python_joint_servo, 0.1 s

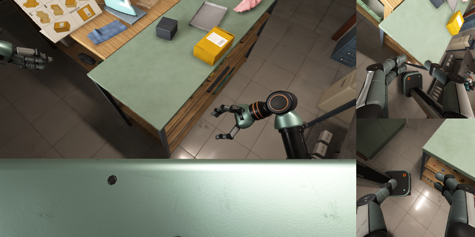R joints -11 23 122 64 -96 21, 345 -158 1037, -1 64 -76, 100 1 0, 79, tips 0 -49 145, 12 48 147, -12 48 147. L joints 20 62 78 91 -84 84, 540 495 1181, 39 -46 -80, -6 -88 48, 36, tips 0 27 146, 12 -26 147, -12 -26 147. Torso joints 889. Base. Head 0 66. Camera 110 0 1627, 41 0 -91, 0 -100 0
right.servo_j([-0.193, 0.409, 2.125, 1.109, -1.679, 0.365])
right.gripper.move(0.079)
right.move_thumb(0.000, -0.049, 0.145)
right.move_index(0.012, 0.048, 0.147)
right.move_middle(-0.012, 0.048, 0.147)
left.servo_j([0.341, 1.085, 1.369, 1.587, -1.472, 1.472])
left.gripper.move(0.036)
left.move_thumb(0.000, 0.027, 0.146)
left.move_index(0.012, -0.026, 0.147)
left.move_middle(-0.012, -0.026, 0.147)
torso.move(0.889)
base.move(0.000, 0.000, 0.000)
head.move(0.002, 1.150)

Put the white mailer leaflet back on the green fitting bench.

right.servo_j([-0.192, 0.410, 2.122, 1.111, -1.679, 0.364])
right.gripper.move(0.080)
left.servo_j([0.343, 1.083, 1.371, 1.584, -1.472, 1.474])
left.move_index(0.012, -0.027, 0.147)
base.move(-0.010, 0.041, -0.123)
head.move(0.004, 1.150)
